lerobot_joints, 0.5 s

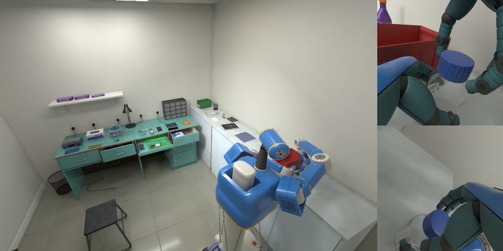R joints 106 24 -96 63 110 -116 171, 575 -55 1034, 0 0 -100, -44 -90 0, 63, tips 15 8 124, 22 86 125, 4 86 125. L joints 57 27 -69 115 -1 -97 151, 571 -53 962, 62 -54 -57, -66 -75 -1, 61, tips 15 -9 125, 21 -84 126, 4 -85 126. Torso joints 593. Base. Camera -756 -513 2043, 42 78 -47, 87 -49 -4
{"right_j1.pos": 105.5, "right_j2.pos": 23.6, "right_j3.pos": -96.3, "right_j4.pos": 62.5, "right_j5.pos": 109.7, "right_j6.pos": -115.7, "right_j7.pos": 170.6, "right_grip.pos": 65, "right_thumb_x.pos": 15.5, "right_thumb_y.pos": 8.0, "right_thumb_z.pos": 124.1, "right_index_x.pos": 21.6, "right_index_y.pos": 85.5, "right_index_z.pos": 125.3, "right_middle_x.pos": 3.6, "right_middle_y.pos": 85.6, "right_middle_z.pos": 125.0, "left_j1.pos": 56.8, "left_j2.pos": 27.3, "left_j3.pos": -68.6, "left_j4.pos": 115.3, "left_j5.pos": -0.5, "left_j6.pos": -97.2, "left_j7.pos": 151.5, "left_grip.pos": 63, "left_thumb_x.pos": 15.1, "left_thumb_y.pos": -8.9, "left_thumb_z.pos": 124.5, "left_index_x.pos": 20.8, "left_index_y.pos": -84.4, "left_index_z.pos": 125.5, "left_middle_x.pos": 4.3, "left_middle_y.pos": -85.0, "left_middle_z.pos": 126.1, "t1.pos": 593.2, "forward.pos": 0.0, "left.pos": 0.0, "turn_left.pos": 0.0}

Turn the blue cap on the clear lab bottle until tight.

{"right_j1.pos": 113.9, "right_j2.pos": 26.9, "right_j3.pos": -105.8, "right_j4.pos": 76.5, "right_j5.pos": 106.7, "right_j6.pos": -102.5, "right_j7.pos": 152.2, "right_grip.pos": 62, "right_thumb_x.pos": 15.0, "right_thumb_y.pos": 9.2, "right_thumb_z.pos": 124.1, "right_index_x.pos": 21.3, "right_index_y.pos": 84.0, "right_index_z.pos": 125.4, "right_middle_x.pos": 3.6, "right_middle_y.pos": 83.9, "right_middle_z.pos": 125.1, "left_j1.pos": 56.8, "left_j2.pos": 27.3, "left_j3.pos": -68.7, "left_j4.pos": 115.4, "left_j5.pos": -0.7, "left_j6.pos": -97.3, "left_j7.pos": 151.5, "left_grip.pos": 48, "left_thumb_x.pos": 18.4, "left_thumb_y.pos": -53.4, "left_thumb_z.pos": 112.6, "left_index_x.pos": 20.2, "left_index_y.pos": -53.6, "left_index_z.pos": 119.5, "left_middle_x.pos": 4.6, "left_middle_y.pos": -68.0, "left_middle_z.pos": 123.3, "t1.pos": 593.4, "forward.pos": 0.0, "left.pos": -0.1, "turn_left.pos": 0.0}
